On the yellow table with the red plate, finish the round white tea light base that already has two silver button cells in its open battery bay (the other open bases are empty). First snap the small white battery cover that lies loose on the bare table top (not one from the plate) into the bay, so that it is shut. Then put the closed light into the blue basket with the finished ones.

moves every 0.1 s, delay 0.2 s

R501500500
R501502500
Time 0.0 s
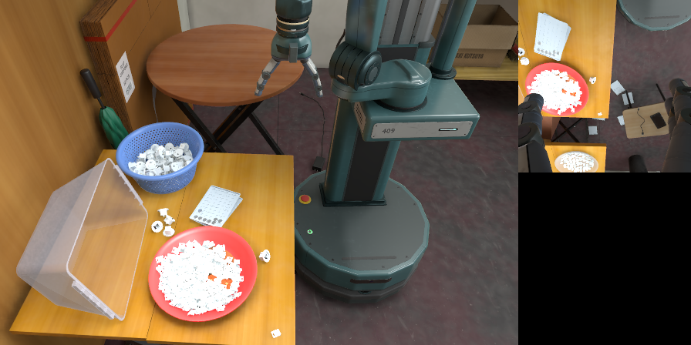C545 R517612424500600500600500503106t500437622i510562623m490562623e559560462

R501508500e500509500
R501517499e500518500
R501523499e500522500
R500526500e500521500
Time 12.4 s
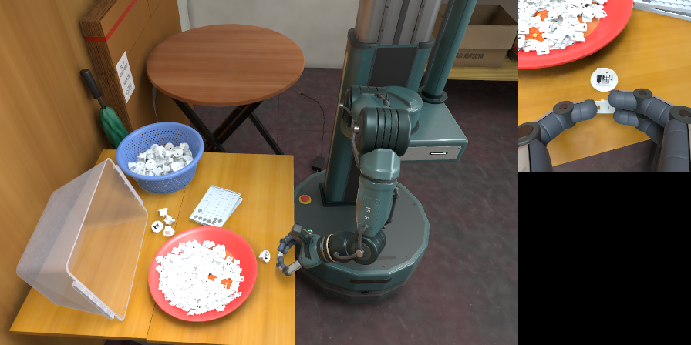C545 R512699381424558529527488595010t500487608i510509608m490513610e559617393

R490503504501503505500
R493504503501502503500
R495504503
R498503501
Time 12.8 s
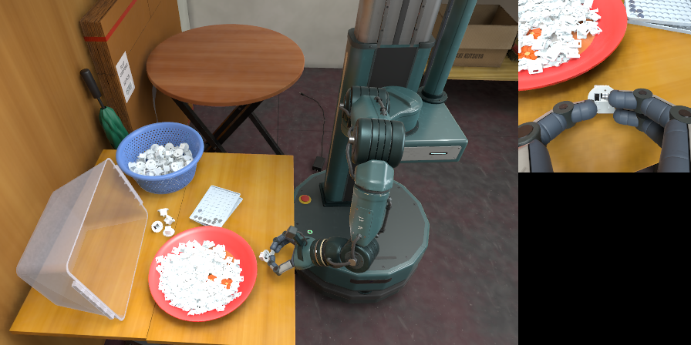C545 R507700382421550534533488594010t500487608i510509608m490513610e557622391

R499502501
Rt500502499m500493496
hold
hold
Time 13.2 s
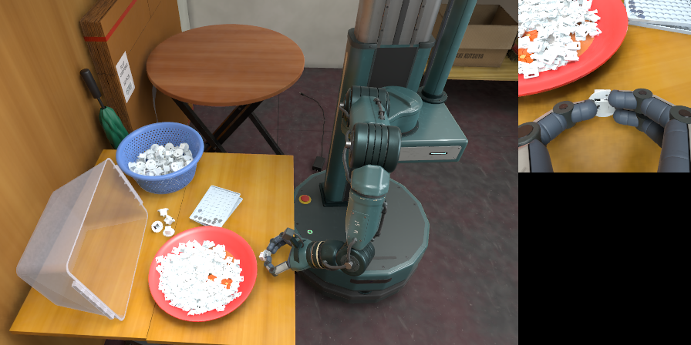C545 R506702383420550534533488594010t500487608i510509608m490513610e556623391

R500500502500499500500
R499501502500498500500
R498501501
hold
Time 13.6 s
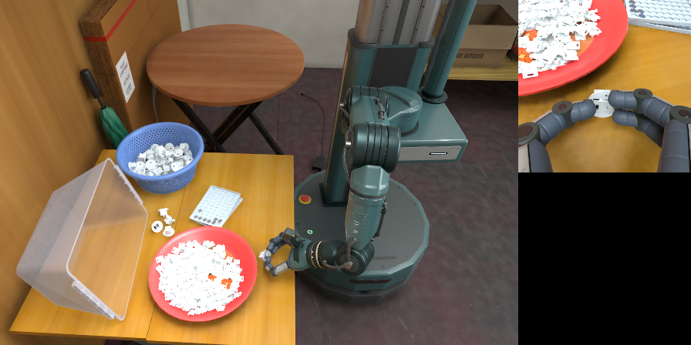C545 R506702383420550534532488594011t500486609i510509608m490512609e556623391

R499501500
R498501500
R499501500499500498500
R500501500498500495500
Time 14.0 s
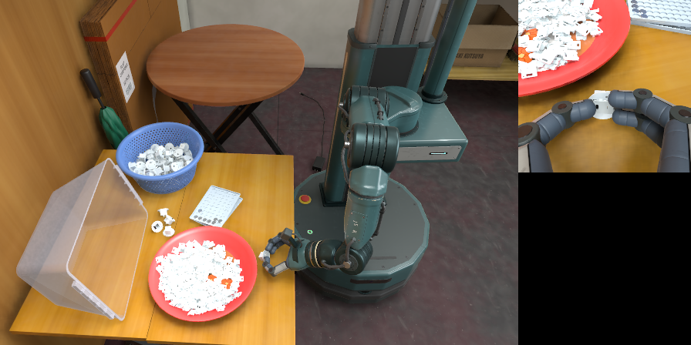C545 R505703383420550533531488594011t500486609i510509608m490512609e556624391

R500500501497500493500
R499500501497500492500
R499499501498500494500
R500499502499500497500
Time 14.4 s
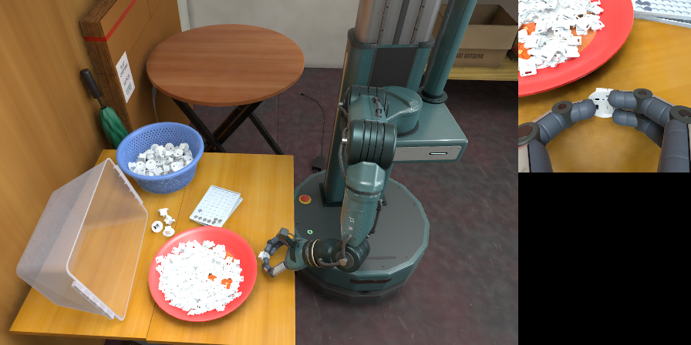C545 R505703383424557531530488595011t500486609i510509608m490512609e554620393

R500500501499500499500t500504498m500495497
hold
hold
hold
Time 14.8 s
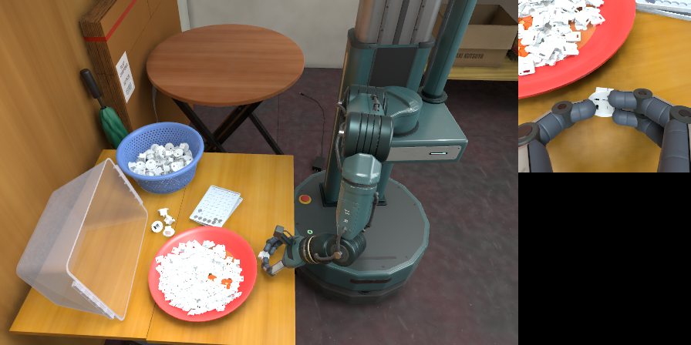C545 R505703383427561530530488595011t500486609i510509608m490512609e553619394

hold
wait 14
Rt500502499m500497499
Rt500501500m500499500
Rt500499500i500501500m500501500
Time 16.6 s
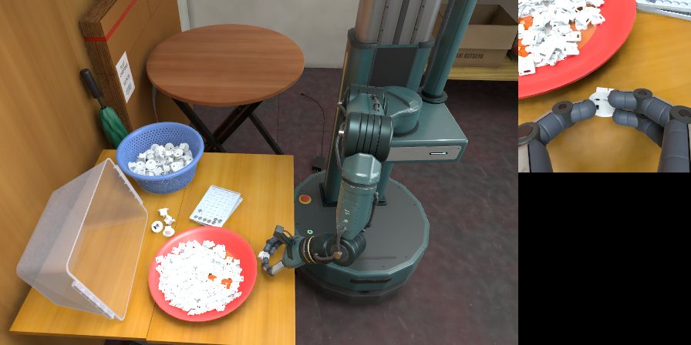C545 R505703383427561530530488595011t500486608i510509608m490513609e553619394

Rt500497500i500503500m500503500
Rt500495500i500505500m500504500
Rt500490500i500512501m500510500
Rt500490501i500512502m500510500
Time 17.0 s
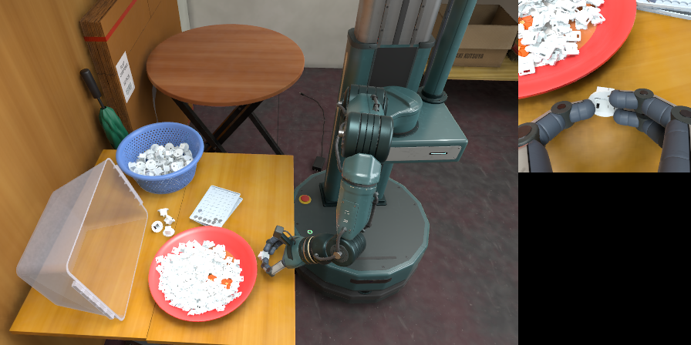C545 R505704383427561530530488595015t500484609i510512608m490515609e553619394

Ri500510501
hold
Rt500499500i500503500
Rt500500499
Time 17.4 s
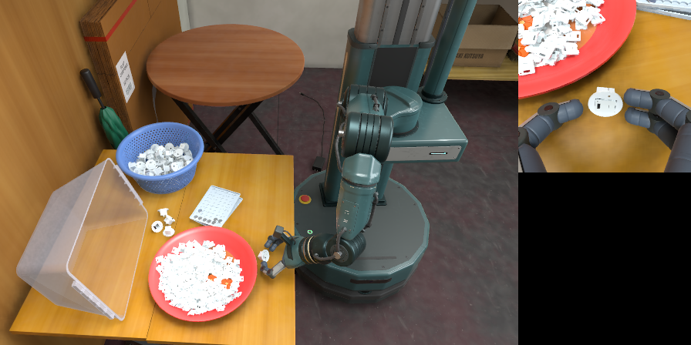C545 R505704383427561530530488595035t500474609i510523609m490524610e553619394

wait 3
R499500502500501500500
R497501503
R497502503500502499500
R498502502
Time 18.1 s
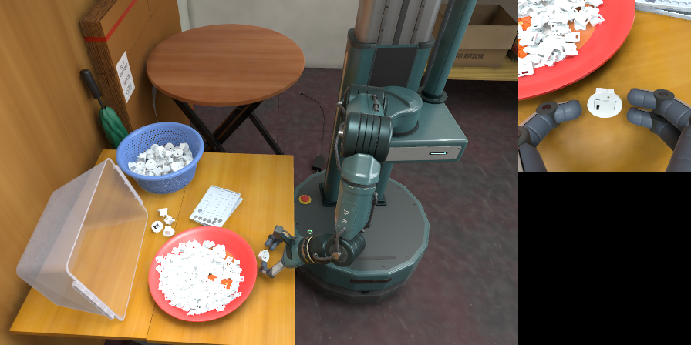C545 R504704383427561531530488595036t500474608i510524609m490525610e552619394

R499500501
hold
hold
hold
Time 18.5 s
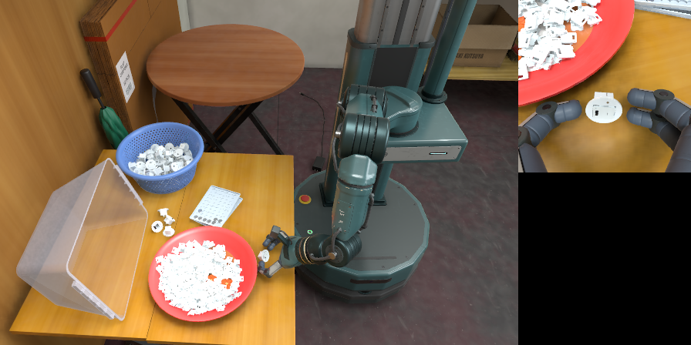C545 R503704384428562532532488594036t500474608i510524609m490525610e551620394

Rt500506500i500495500m500495500
hold
Rm500495500
Ri500495500m500495500
Rt500497500i500495500m500499500
Ri500495500
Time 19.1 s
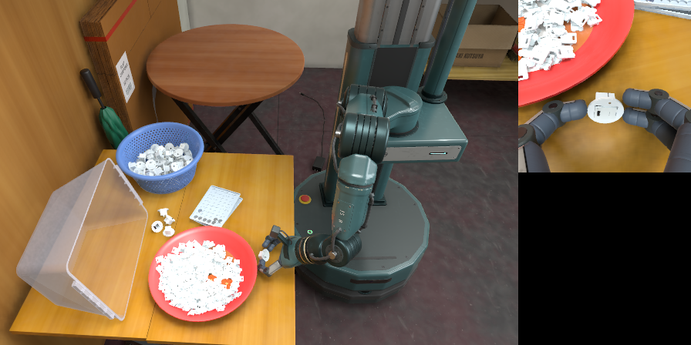C545 R503704384428562532532488594027t500479608i510520609m490520610e551620394

Ri500495500
Ri500495500
Ri500495500
Rt500503500i500500499m500499500
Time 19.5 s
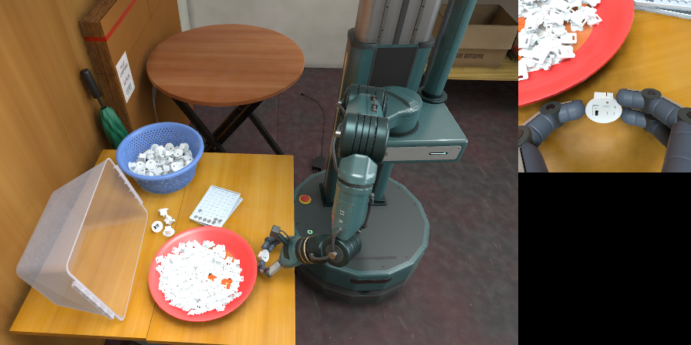C545 R503704384428562532532488594026t500476608i510515609m490520610e551620394

Rt500505499i500500499m500498499
hold
Ri500498500m500497499
Ri500497499
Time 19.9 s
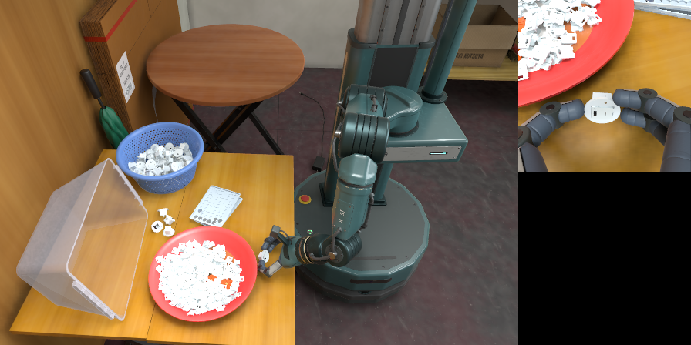C545 R503704384428562532532488594024t500478608i510514609m490519609e551620394

hold
hold
R503498501500504500500
R506496503500509500500
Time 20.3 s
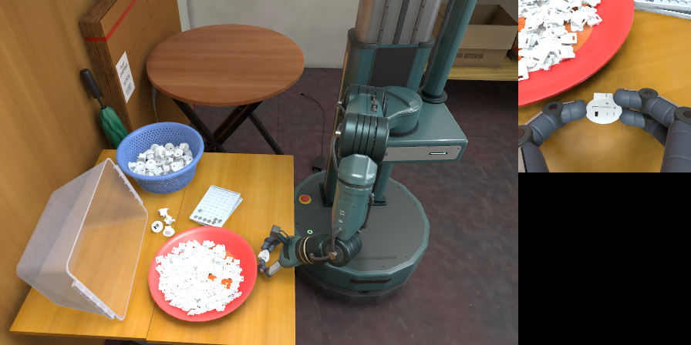C545 R503704384428562532532488594023t500479608i510513609m490518609e551620394

R509496504500513500500
R511499504499516500500
R509501503500516500500e499510496
R507502503500514500500
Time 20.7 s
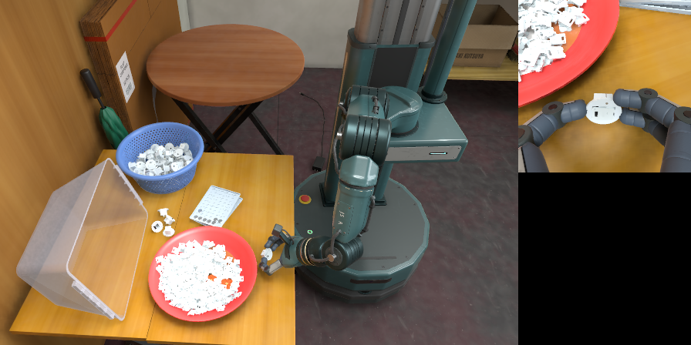C545 R506703385434562543546488588023t500479608i510513609m490518609e552621392

R505502503500510500500
R503501502500506500500
hold
hold
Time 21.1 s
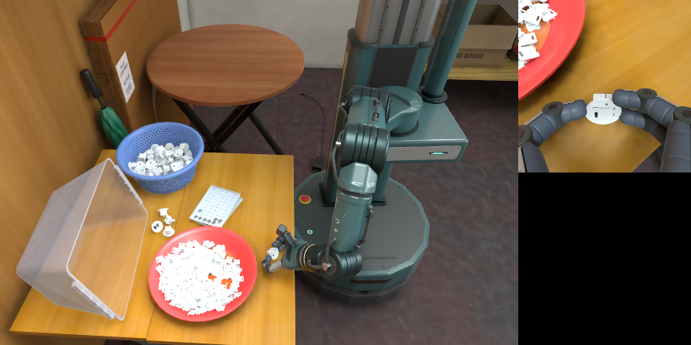C545 R509704386443562554561488578022t500479608i510513609m490518609e551624390

Ri500499500m500498499
Rt500501500m500499500
Rt500499500i500501500m500501500
Rt500498500i500502500m500502500
Rt500496500i500504500m500504500
Rt500496500i500504500m500504500
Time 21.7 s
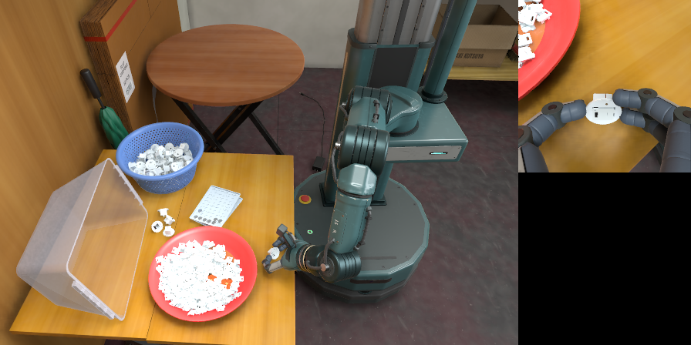C545 R509704386444562555562488577024t500478608i510514609m490519609e551624390

Ri500504500
Rt500499500
Rt500501500i500504500
Ri500505500
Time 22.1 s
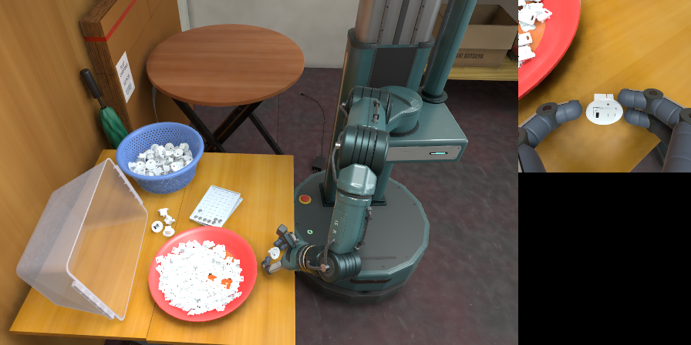C545 R509705386444562555562488578032t500474608i510518609m490523609e551625390

hold
Rt500501500
hold
hold
R504488497500501501500
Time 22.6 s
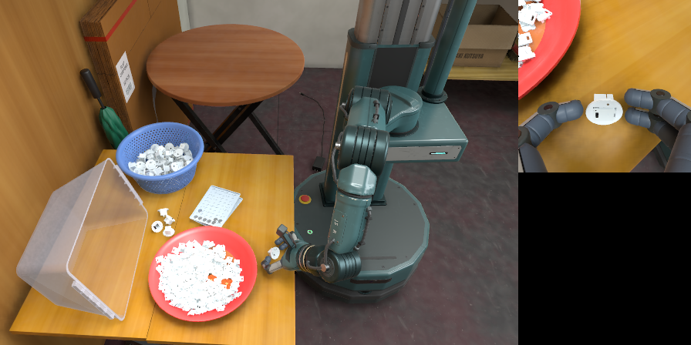C545 R509705386443562555562488578033t500476608i510523609m490523609e551625390

R507478494498503502500
R506480496490512507500
R502486499483521512500
R499490500480525514500
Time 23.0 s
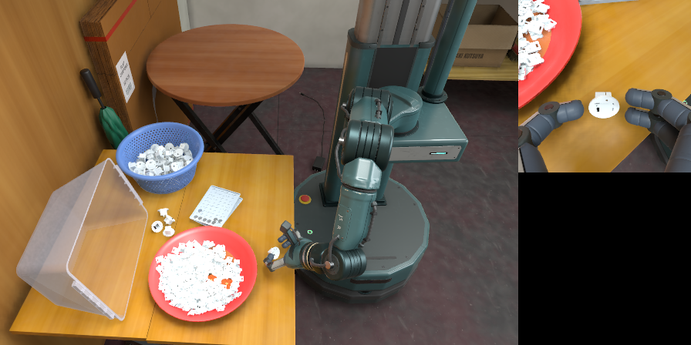C545 R511698385445563555569496573033t500476608i510523609m490523609e553620391

R499493501480526514500
R499494502481527514500
R499494502482528514500
R498494502482528515500
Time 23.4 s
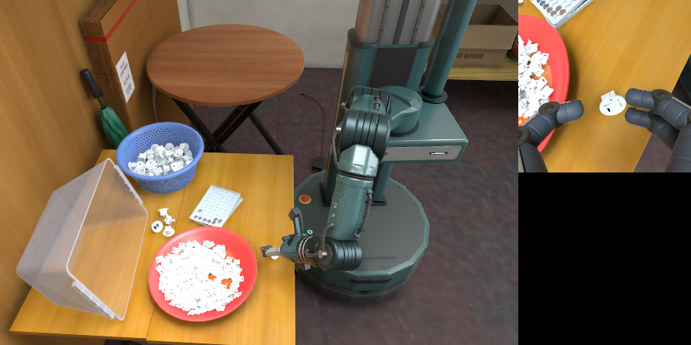C545 R511695385453569556588530536033t500476608i510523609m490523609e551616394

R499495502483528516500
R499496502484528516500
R499496501485529517500
R499497501485529517500e495500505
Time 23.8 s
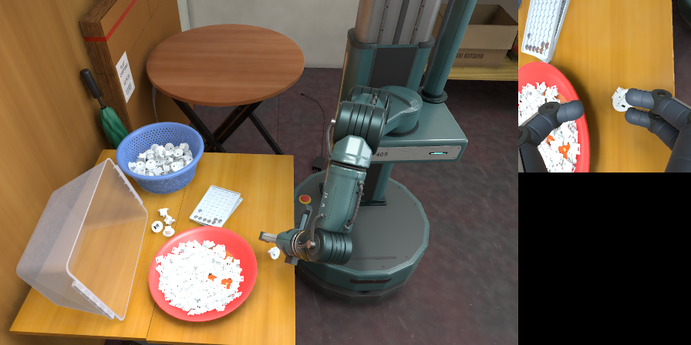C545 R511693385461573555583554487033t500476608i510523609m490523609e548614396

R499497502485529518500
R499497502485529518500
R499498502486529518500
R499499502486529519500
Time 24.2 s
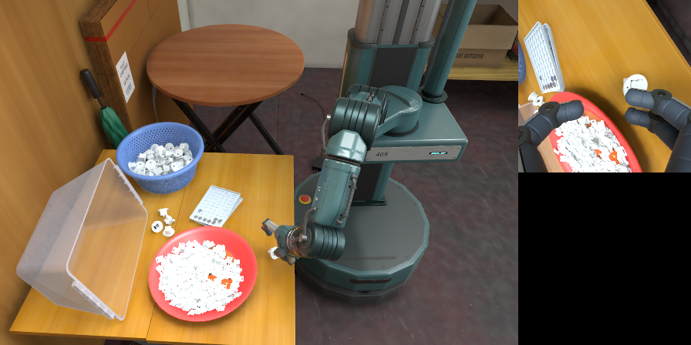C545 R510692386465576554550564442033t500476608i510523609m490523609e547613397

R500499501486530519500
R500499501486530519500
R499499502487529520500
R499499502487529519500
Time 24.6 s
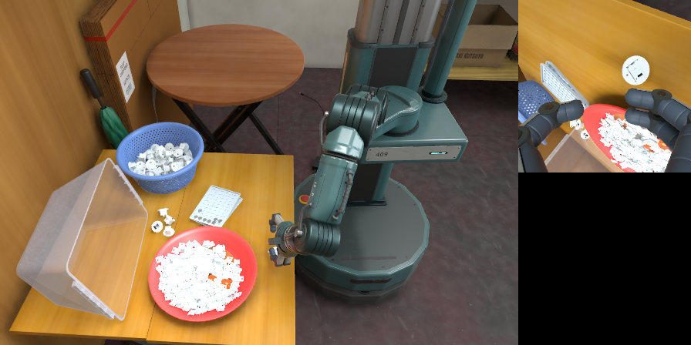C545 R510692386467578553499556417033t500476608i510523609m490523609e546612398

R500500502486530519500
R499500502485531518500
R499500502484530516500
R499501502484530515500e495496510
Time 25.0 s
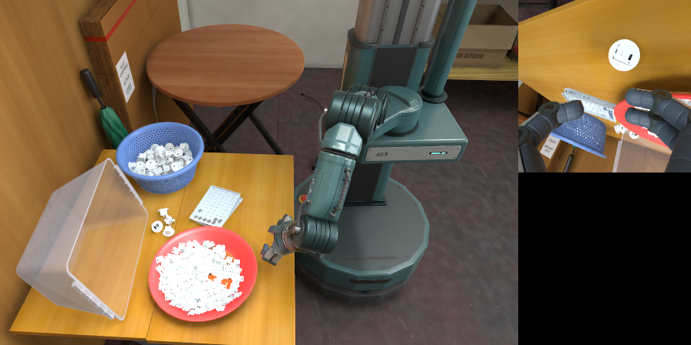C545 R509692386469580551447530420033t500476608i510523609m490523609e545611399

R499501502483531513500
R499501502482532510500
R499502502481532508500
R498503503481532504500
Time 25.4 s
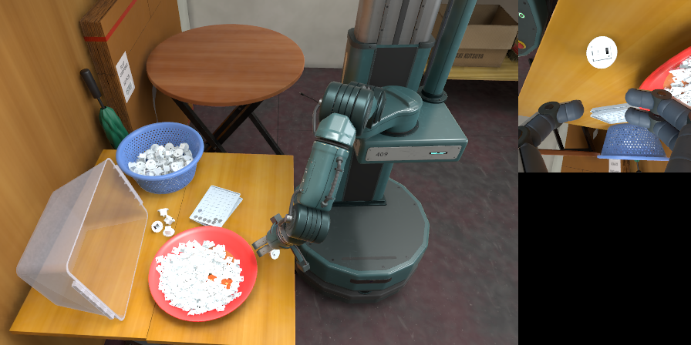C545 R509693387475587542413499451033t500476608i510523609m490523609e542608404

R498503503481532501500
R498504503481531497500
R499505503480530493500
R498505504480529490500
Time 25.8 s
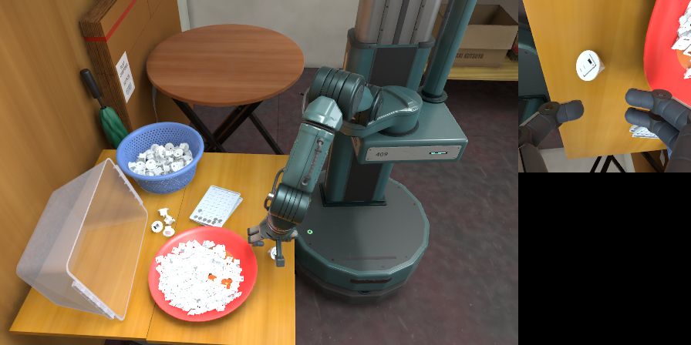C545 R508695387490597524400490500033t500476608i510523609m490523609e537604412

R498505504481529488500
R498506504483529485500
R498506503485527483500
R498504502489520487500
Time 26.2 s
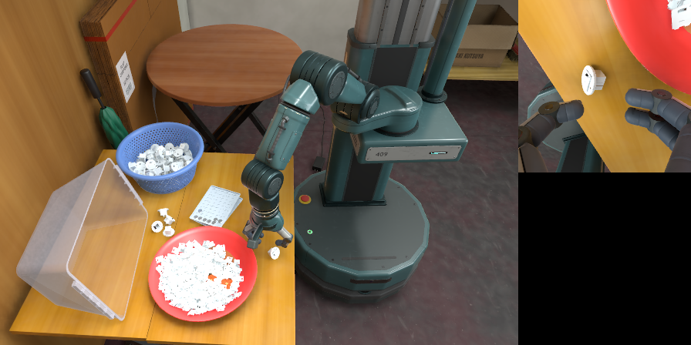C545 R507698388514599495411514544033t500476608i510523609m490523609e529603422

R499502501493512492500
R501501501496506496500
R501499500499502498500
R501499500
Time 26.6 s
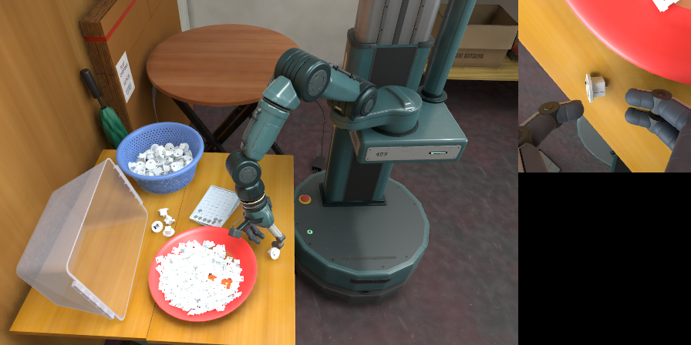C545 R507699389525595480426532559033t500476608i510523609m490523609e524605427

hold
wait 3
R502502499t500503500i500497500m500497500
R504506497t500503499i500499500m500498499
R506509496500499500500t500503500i500497500m500497500
